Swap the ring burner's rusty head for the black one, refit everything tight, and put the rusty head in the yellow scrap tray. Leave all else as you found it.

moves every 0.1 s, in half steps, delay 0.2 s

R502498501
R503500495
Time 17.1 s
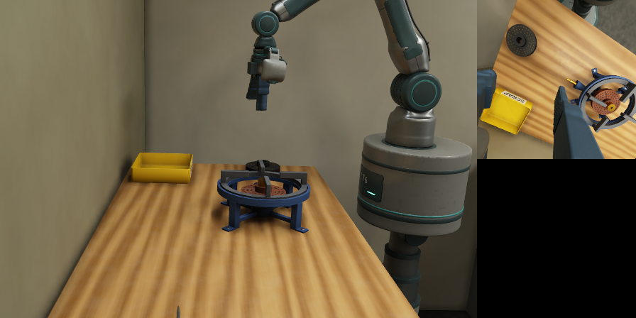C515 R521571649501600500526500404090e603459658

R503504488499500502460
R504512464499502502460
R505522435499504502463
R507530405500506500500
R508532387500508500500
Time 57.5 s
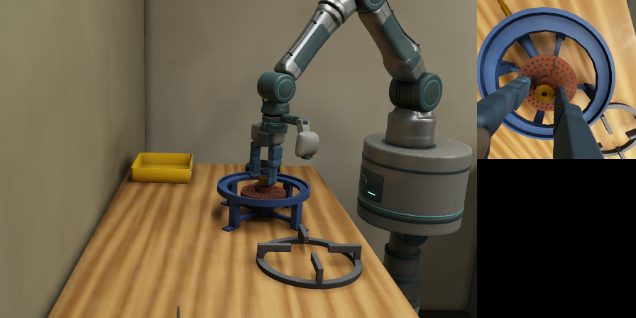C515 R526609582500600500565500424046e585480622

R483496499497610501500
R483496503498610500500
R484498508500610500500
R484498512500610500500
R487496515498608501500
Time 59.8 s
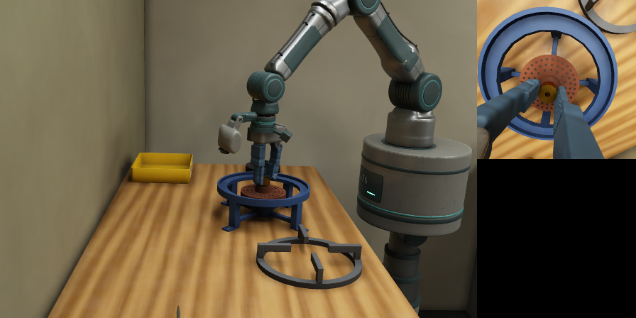C515 R519609583499600500428500430030e582483623

R520496500502388499500
R519496504502388500500
R518496508502388500500
R518496512504388501500
R516496514504388502500
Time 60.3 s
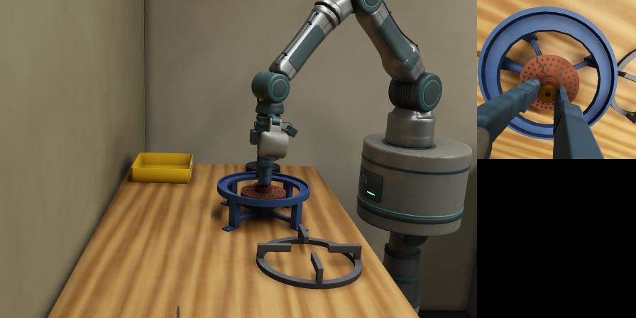C515 R523609581500600499522499402030e583482622

R513496517503388502500
R511496517503388503500
R507496519504388502500
R505496520503388503500
R500496520502388504500
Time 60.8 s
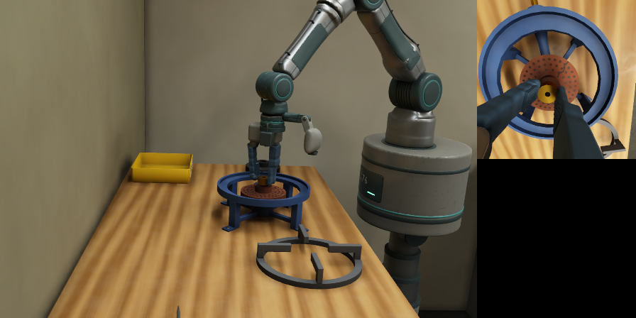C515 R526609584501600499595499468030e585480624

R499496518502388504500
R495496517503388505500
R492496514503388504500
R490494512502388504500
R489492509501388504500
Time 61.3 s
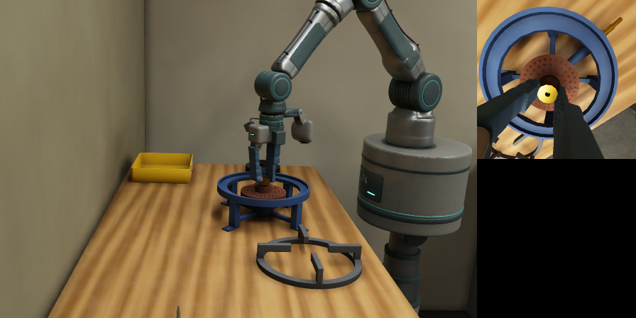C515 R525609587501600500577499564030e584479625

R488490506500390504500
R488490503499396502500
R490494503500424500500
R496498501500454500500
R500496502500480502500
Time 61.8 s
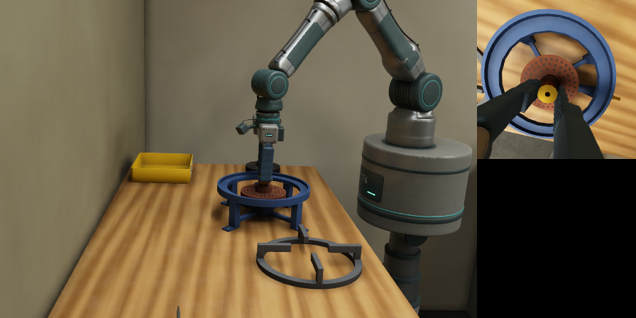C515 R522608589500600500487500599030e583480626

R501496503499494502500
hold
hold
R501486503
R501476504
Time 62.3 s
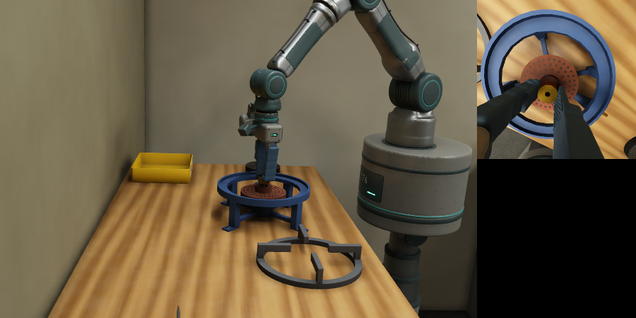C515 R521608589500600500466500594030e583480626

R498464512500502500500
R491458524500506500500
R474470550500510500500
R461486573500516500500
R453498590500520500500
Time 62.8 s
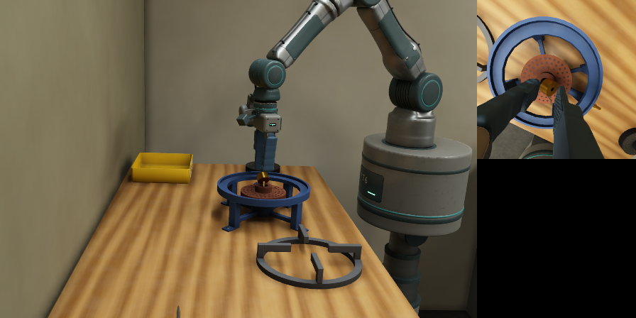C515 R520601592500600500469500595031e585477629

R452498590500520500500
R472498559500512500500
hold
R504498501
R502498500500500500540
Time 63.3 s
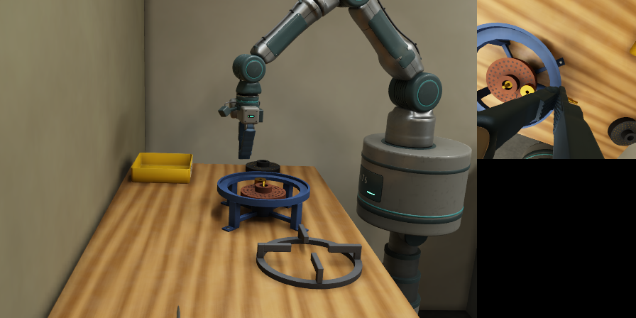C515 R509601611500600499482501598000e580477638

R504498501500506500540
R506498499500512500540
R515500494500532500535
R523502491500558500500
R531504486500578500500
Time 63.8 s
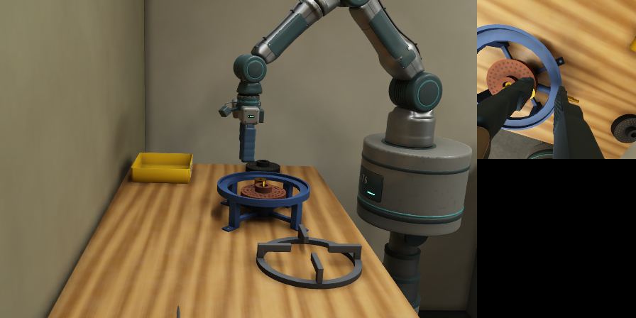C515 R510601610500600500489500599048e580477638

R537504481500590500500
R540506477500598500500
R539504475498600501500
R539504472497596499500
R536504471499592499500
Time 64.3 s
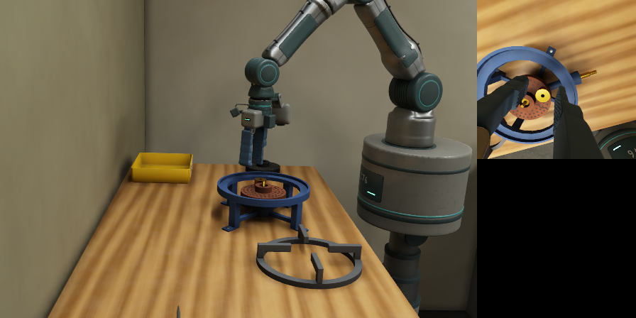C515 R519602605499600500563500578049e584475636

R529504474498578499500
R521504479498560499500
R512502489498538499500
R507500495500518500500
R504498501500506500500
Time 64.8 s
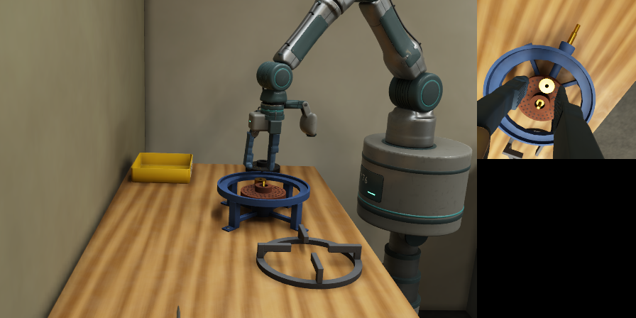C515 R526604599500600500598500519049e587474632

hold
hold
hold
R500508500
R500520498
R500536498
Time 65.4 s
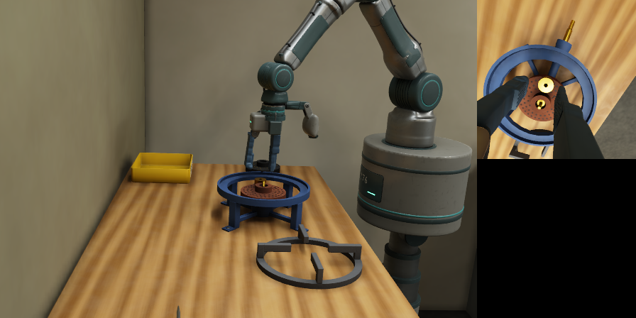C515 R526604598500600500599500514049e588474632

R500542500
R502534502
R502520502498500500460
R496506501498500500460
R492500501500500500460
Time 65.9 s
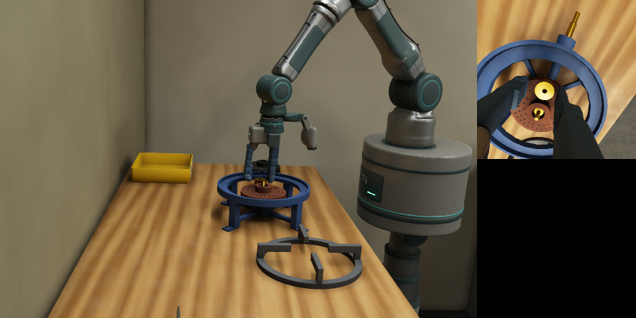C515 R526613598500600500599500514049e583478629

R494498501
R498498502500500500467
hold
hold
hold
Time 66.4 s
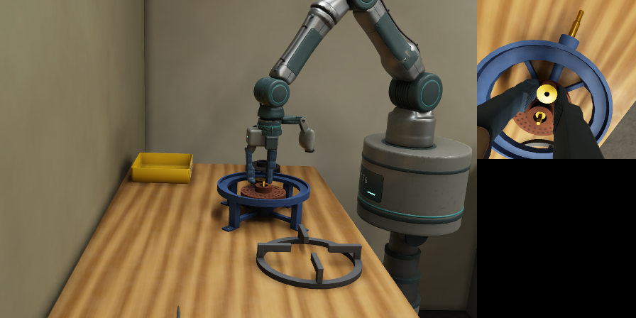C515 R525614598500600500599500514032e582480629

hold
R502488502
R502478502
R502456502
R501438504500498500500
R492440517500488500500
R481456534500472500500
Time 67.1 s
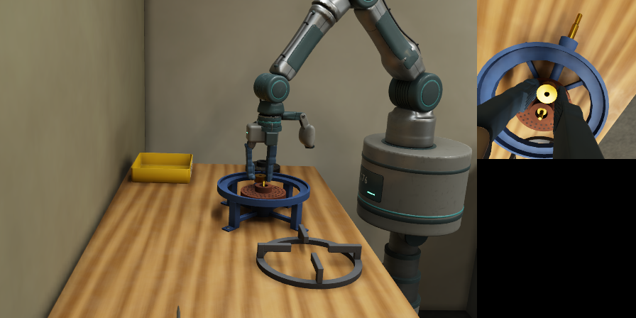C515 R524610598500600500599500514032e584477630

R463476558500452500500
R448490578502434500500
R438504590502422501500
R435516595501418503500
R433538595500416503500
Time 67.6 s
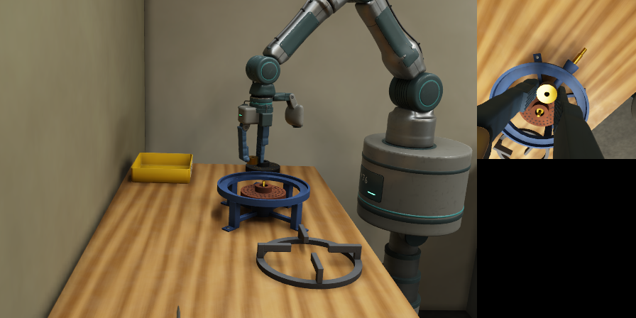C515 R517601609501600500589500546032e584474637

R432562593501416501500
R435580584502422503500
R443584572502430504500
R459580552501448504500
R475574534502466502500
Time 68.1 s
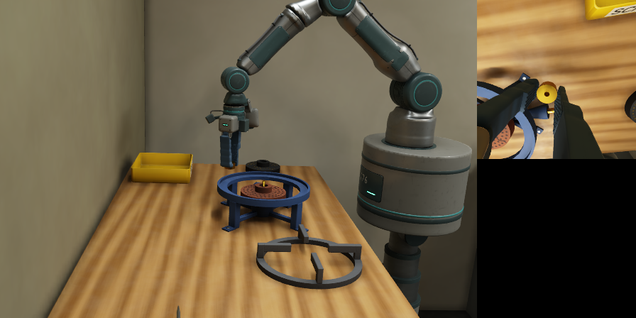C515 R499614633501600499533500594032e569486648

R490560513502482502500
R498544504
R500524500
R502512500
R502502498
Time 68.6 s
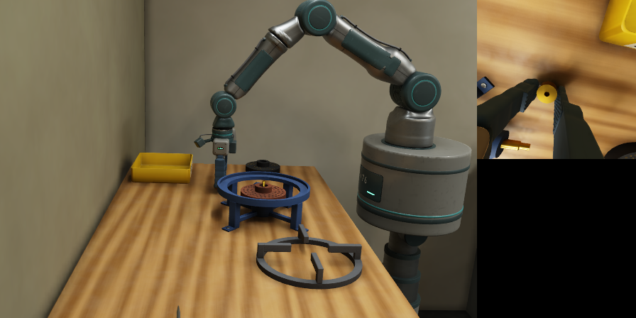C515 R492632641501600500505500600032e559499651

hold
hold
R502502498500500500514
hold
hold
hold
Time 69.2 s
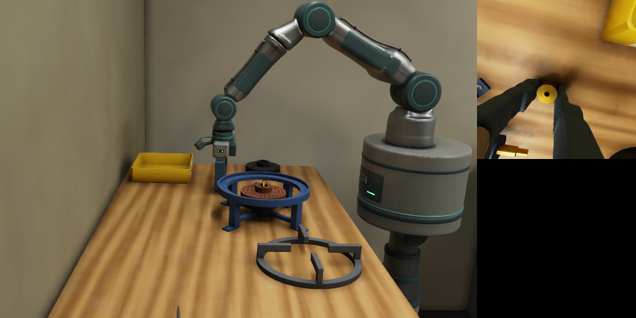C515 R492633641500600499505501600032e558500651

R504498500
hold
R502492502
R502486506
R504468506500502502500
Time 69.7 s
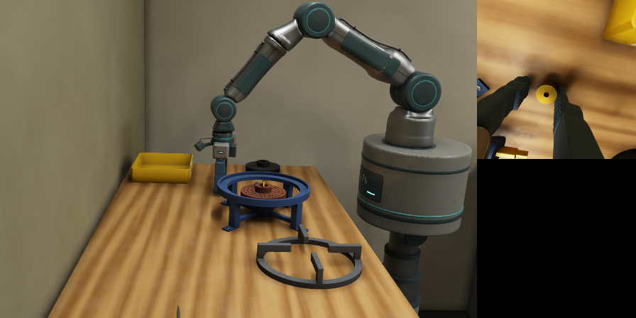C515 R492634641501600500505500600046e558500651

R506442500500504502500
R513420487500518502500
R524410472500538502500
R535408456498558504500
R547408440495576505500
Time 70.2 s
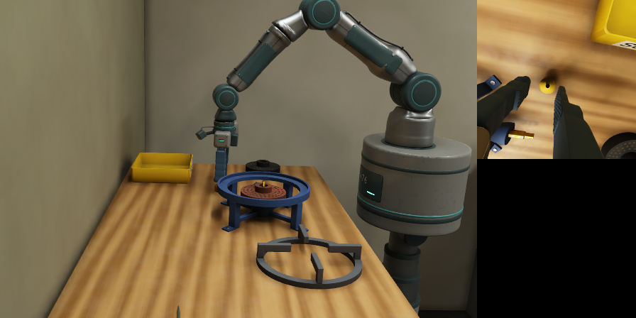C515 R493623641499600500511500599046e563492651

R553420430493586504515
R554440426491590504500
R551466421490590503500
R550486417487590502500
R548496417486590502500
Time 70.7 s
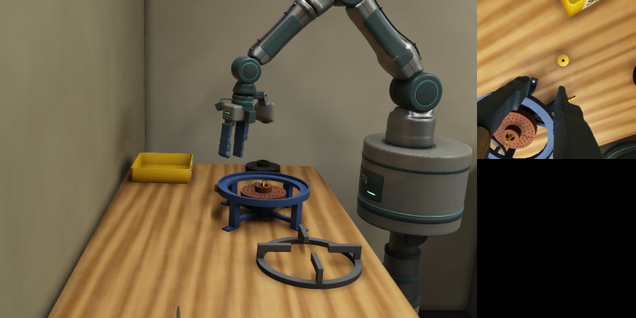C515 R505602625493600498571506570049e580475645

R547498416484588501500
R543496414484588499500
R538498414482588498500
R534496414480588499500
R531498416477588499500
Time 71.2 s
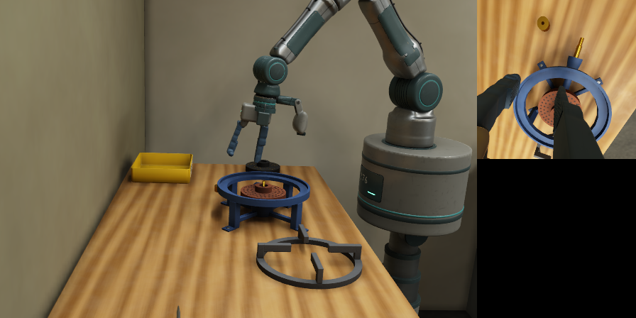C515 R517600603488599495599512493061e588471636

R528498424479580495500
R521502438481566495500
R514516457486548496500
R508540477491528497500
R503554490496512499500
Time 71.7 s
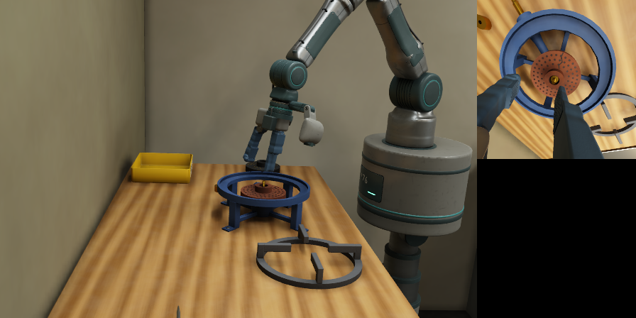C515 R524601582484598490568503426061e593472628

R501554498
R502540501
R502522504
R501506506499500502460
R496500512499500502460
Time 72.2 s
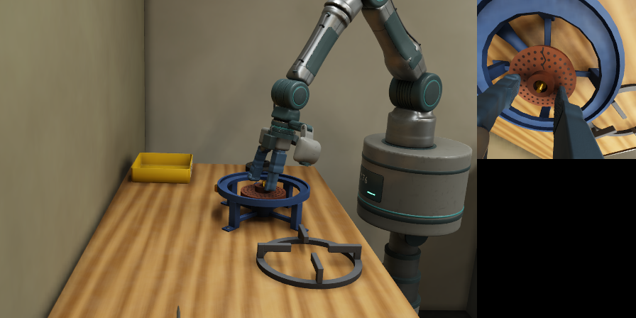C515 R525613578483598488557500418061e588478622

R495496511500500500460
R497496508500500500460
R502496501500500500490
R502496501500500500490
R502496501500500500490
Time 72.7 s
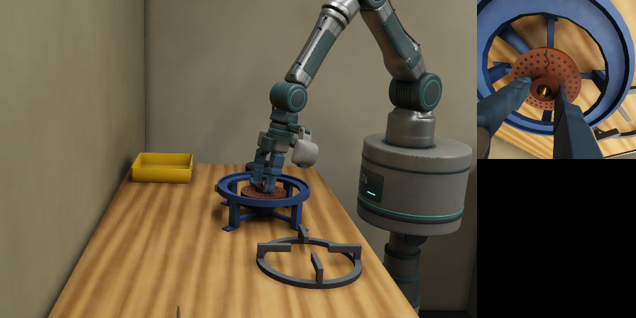C515 R524614580483598488557500418044e587479623

hold
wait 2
R501490503
R501478503
R501450503
R502426504
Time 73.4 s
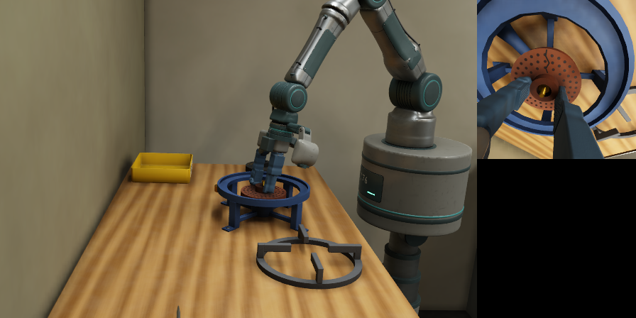C515 R524614579484598488557499418044e587479623

R500412507
R493420514501502503500
R474444531502508501500
R455472552500514500500
R437490571500516500500
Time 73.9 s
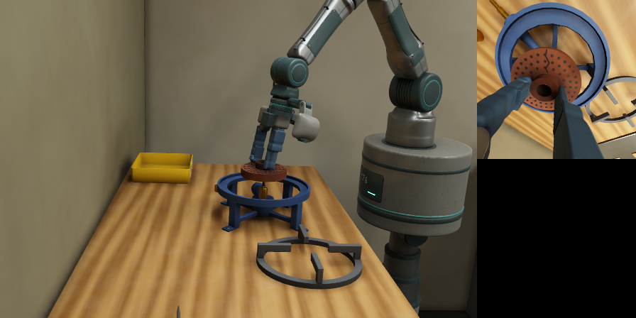C515 R523597581483598488556500417044e593471628

R428496583502520501500
R426500587502520501500
R425506588501520503500
R425510589501520503500
R425508588501520503500
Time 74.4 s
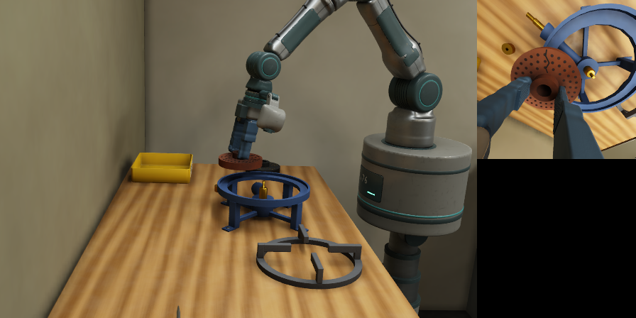C515 R505597600482598491542499409044e586473636

R426508587502520501500
R425510589502520501500
R423510588501518502500
R425508588501516502500
R425508586502516502500
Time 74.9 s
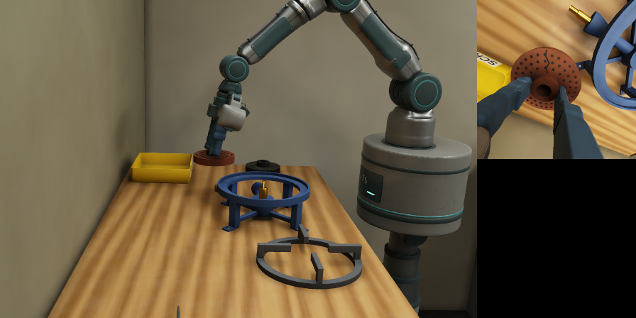C515 R484602623481598494524499403044e574481645

R426508585502516502500
R427508585502516502500
R428508587502516502500
R426508587502514500500
R427508585502514500500
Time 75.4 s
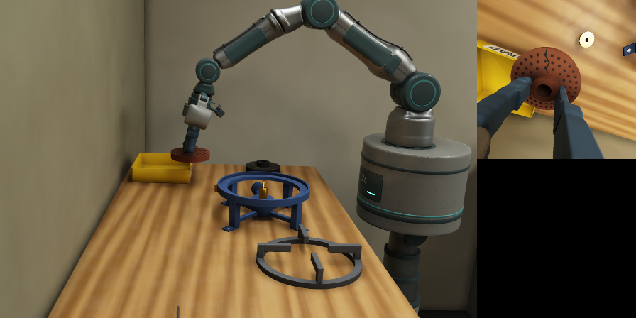C515 R464606646480598497510499400044e562493655

R434510577502512502500
R444508565502510504500
R462504546502506502500
R478500528502504502500
R492498510
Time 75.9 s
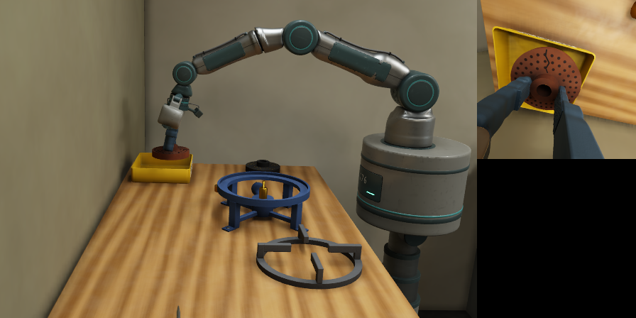C515 R446610667480598499499499400044e551513665

R500492502
hold
R504492498502500500500
hold
hold
R504492500502500500500
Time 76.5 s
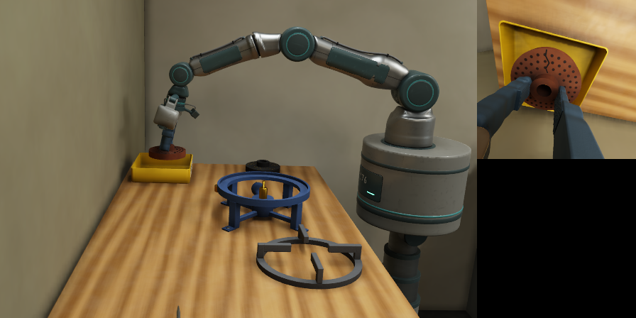C515 R444611670479598500498499400044e549519667

hold
R504496500
R500504502502502500500
R500522504
R500542502
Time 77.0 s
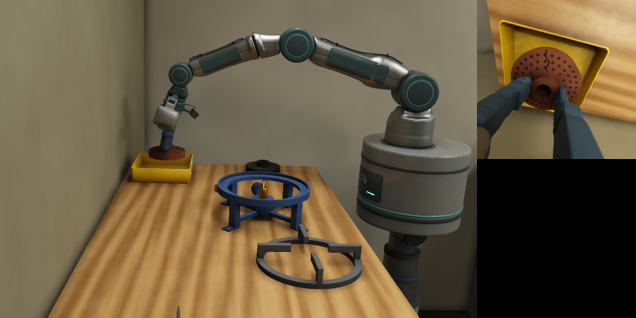C515 R443612670479598500497500400044e548519666

R504552500
R504548498
R506534498
R504516498
R506504500
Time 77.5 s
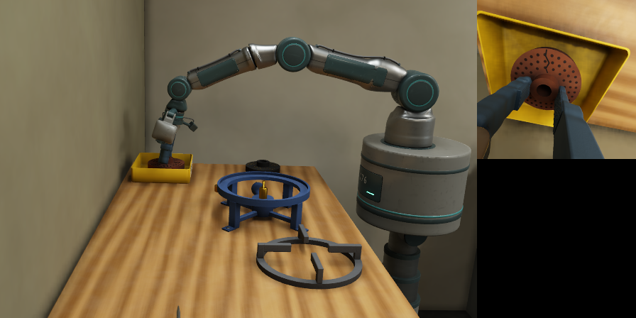C515 R443624670480598501497500400044e546527667

hold
hold
hold
R502498498500500500517
hold
hold
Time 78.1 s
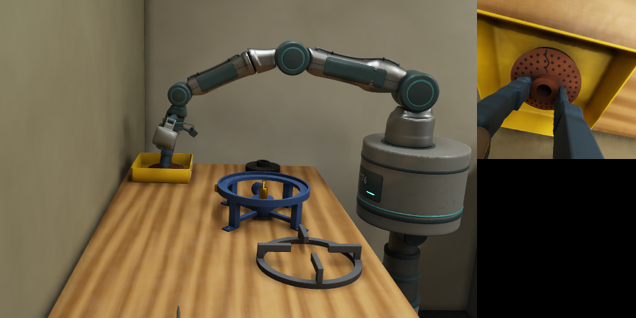C515 R443627670480598500497500400044e546529667

hold
R506498498
R506490496
R506478492
R506456494
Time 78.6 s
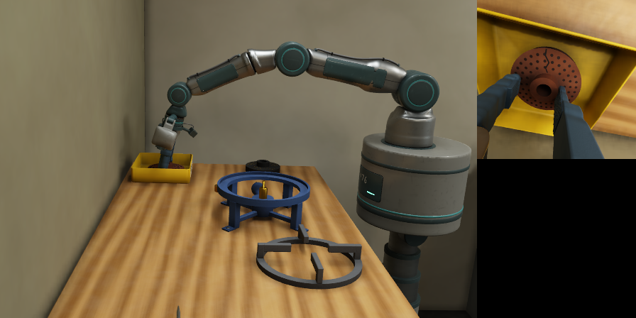C515 R443627670480598500497500400061e545530667

R508438498
R520440503
R538458507500500498500
R567480514500502496500
R591494521500504494500
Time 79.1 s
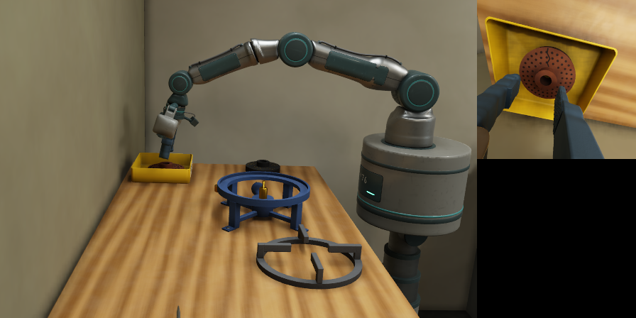C515 R444617670479598500497500400061e548521666

R605500526500506492500
R610502526499506490500
R612504525499506490500
R612504526499506490500
R613504526501506490500
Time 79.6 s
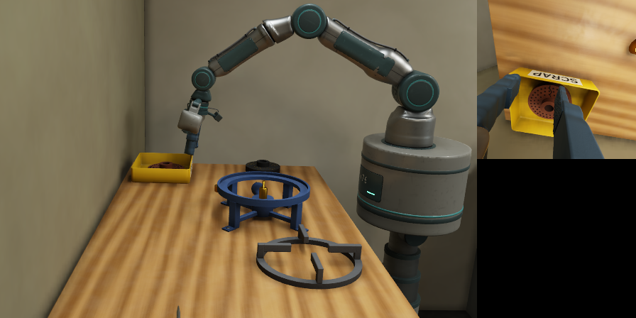C515 R467615675484599501493500400061e558499669

R611504527501508490500
R611504526499508490500
R610504527499508490500
R609504527499510492500
R607504526499510492500
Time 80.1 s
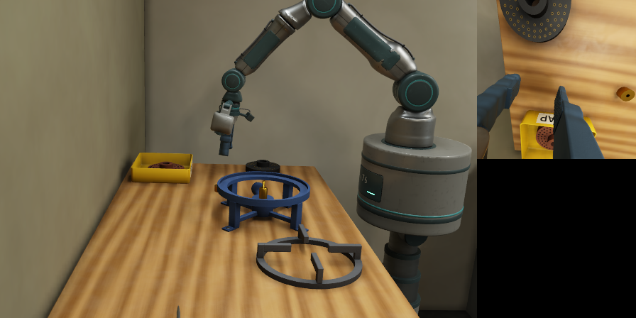C515 R496617682492600501486500401061e569484673

R599504523499508492500
R583504519500508492500
R558502513501506494500
R534502507499504496500
R515500503500502498500
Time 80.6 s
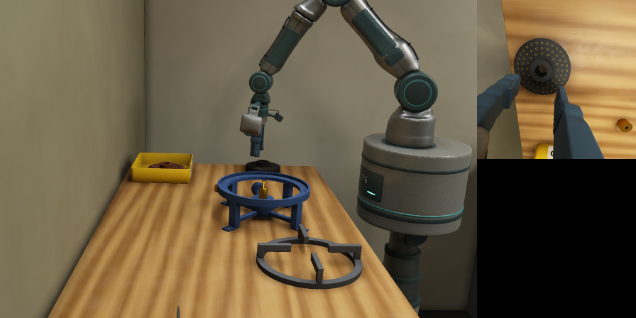C515 R523618689498600500478500402061e578476677

R506498501
hold
hold
hold
hold
R503498497
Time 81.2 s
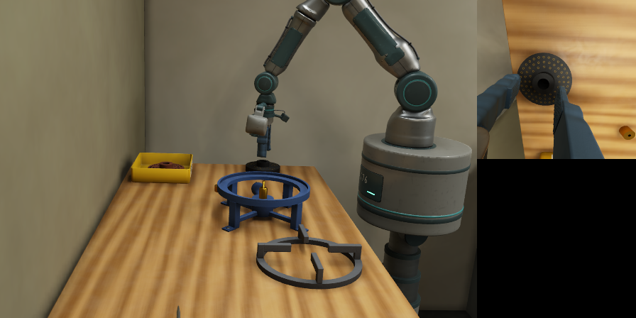C515 R527619690500600500477500403061e579475678

R503498495
hold
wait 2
R500508500500512500500
R498520500500520500500
R498534501500514500500
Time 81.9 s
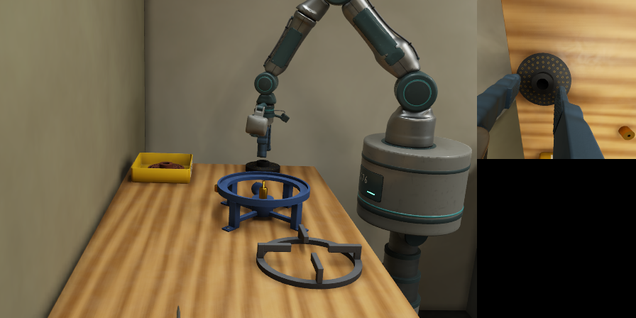C515 R527619690500600500477500403061e579475678

R502542499500506500500
R502534499
R502518499501500502460
R504504505501500502460
R508500510500500500460
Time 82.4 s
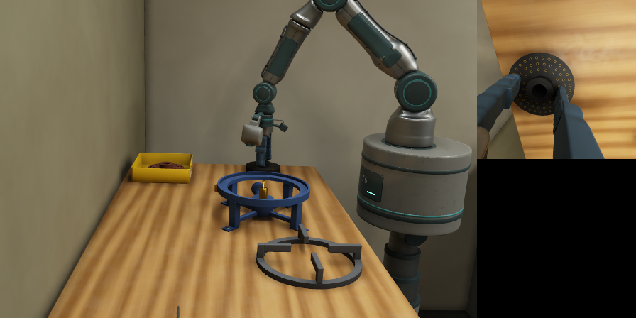C515 R526628690501600500467500406061e574481679

R506498506500500500460
R505498502500500500490
R503498501500500500490
R503498501500500500490
hold
hold
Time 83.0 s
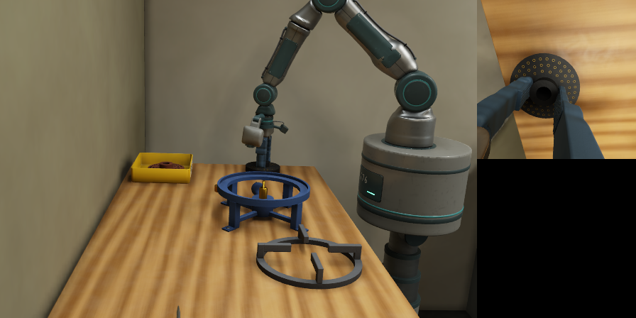C515 R527629691500600500467500406042e573481680

R502490499
R502480495502498499500
R503452484502492499500
R505426466503482501500
R505404437501468502500
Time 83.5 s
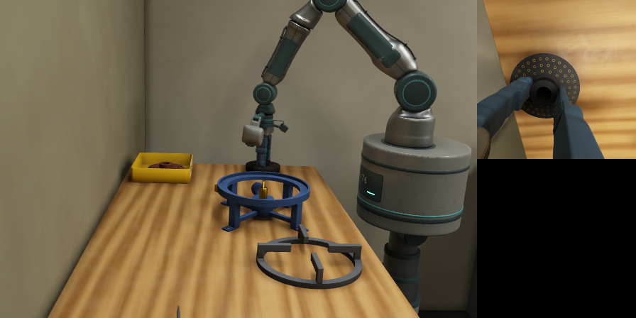C515 R527627691501600500468500405042e574480680

R505400409500454500500
R506402392502444500500
R508412388502438500500
R508432388500438500500
R507456390500438498500
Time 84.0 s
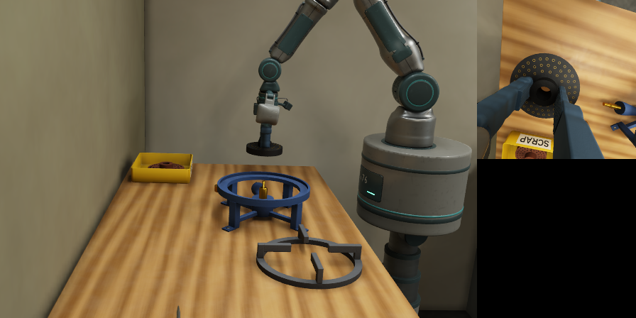C515 R528604670500600501506501400042e588467668

R505478390500438498500
R503492391500438500500
R505496391500440500500
R505496393500440500500
R503496394499440502500
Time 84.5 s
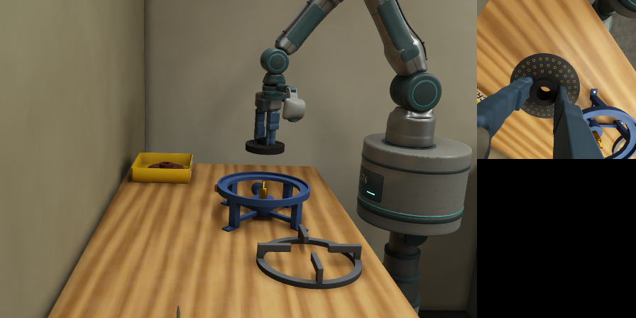C515 R529597642500600501559500419042e594463655

R501496395499442501500
R500496396500442500500
R498496395500442500500
R496496395499444503500
R496496398499446503500
